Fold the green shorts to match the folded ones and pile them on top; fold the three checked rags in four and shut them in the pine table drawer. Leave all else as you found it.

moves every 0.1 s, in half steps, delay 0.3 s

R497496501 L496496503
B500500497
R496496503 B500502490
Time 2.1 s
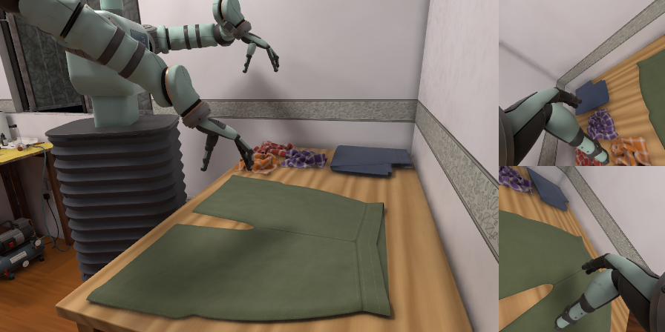C518 R486553416500600500600500506081t513490603i518589604m503590605e410465387 L508506515500600500400500495080t513510603i518411604m503410605e476472588

B501503480
L498498504 B501504470
B501506460
B501507452
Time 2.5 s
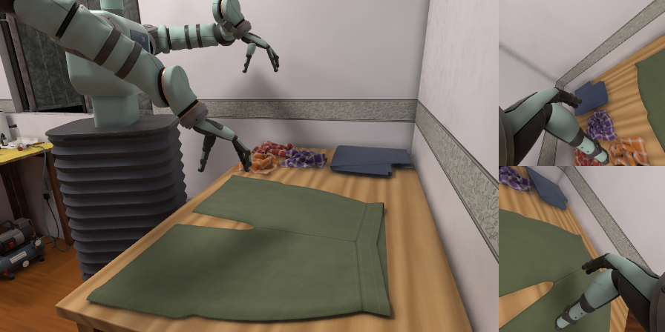C518 R483554415500600500600500504081t513490603i518589604m503590605e408465387 L508505513500600501400500497080t513510603i518411604m503410605e476472587

L496496503 B502508444
B502509438
B502510432
B503511428
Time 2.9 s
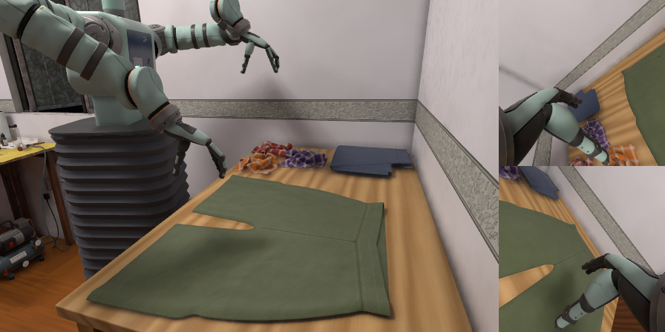C518 R469553406500600500600500490081t513490603i518589604m503590605e392465389 L507506500500600501401500510080t513510603i518411604m503410605e484472579

B503511425
B503511423
B503512422
B502512423
